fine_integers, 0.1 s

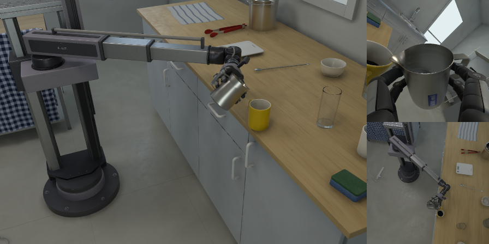R 806 617 142, 87 -49 -9, -30 -65 70, 77, tips 18 -47 147, 18 46 147, -18 47 147, -18 -49 147. Camera 1824 69 792, -78 28 -56, 36 93 -4
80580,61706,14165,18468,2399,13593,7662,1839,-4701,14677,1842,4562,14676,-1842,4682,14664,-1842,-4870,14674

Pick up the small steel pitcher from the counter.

83251,61634,14801,17858,2064,12699,6195,1839,-1100,13877,1842,-638,12975,-1842,-617,12964,-1842,731,12874
